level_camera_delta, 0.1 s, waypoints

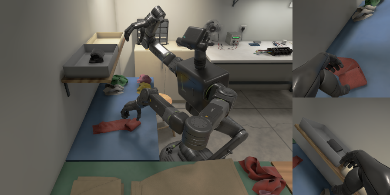R -79 317 1115, -36 92 -16, -85 -39 -36, 62, tips 15 8 124, 21 85 125, 4 85 125, -12 86 121, -27 88 110. L -79 660 806, -5 100 3, 87 6 -49, 50, tips 15 -14 124, 21 -79 125, 4 -79 125, -13 -80 122, -28 -82 109. Base. Camera 1538, 0 55 84, 100 0 0

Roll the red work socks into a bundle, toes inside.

R499500500500501500501i500501499m500500500r500500500l500500499 L512494492500499499501t500500500i500500500m500500500r500499500l500500500 B500500500
